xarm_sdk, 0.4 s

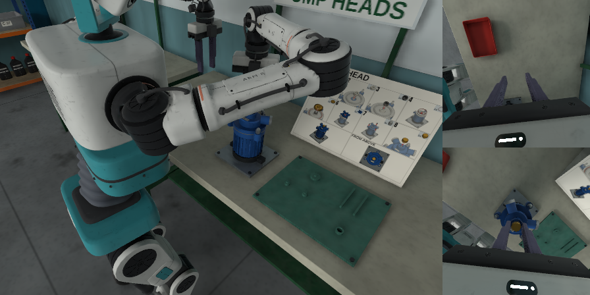R 439 -96 198, 0 0 -100, 63 -77 0, 31. L 488 216 219, 0 0 -100, 99 12 0, 52. Base. Camera -102 -614 625, 49 61 -63, 78 -62 1
right.set_servo_cartesian([439.2, -96.1, 198.4, -179.9, -0.2, 39.4])
right.set_gripper_position(209)
left.set_servo_cartesian([487.9, 215.7, 219.2, 179.8, 0.2, 96.7])
left.set_gripper_position(345)
base.move(0.0, 0.0, 0.0)

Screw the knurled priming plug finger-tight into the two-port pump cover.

right.set_servo_cartesian([439.2, -96.1, 198.2, -180.0, -0.2, 33.4])
right.set_gripper_position(0)
left.set_servo_cartesian([487.9, 215.7, 219.3, 179.8, 0.2, 96.7])
base.move(-0.1, 0.0, 0.0)
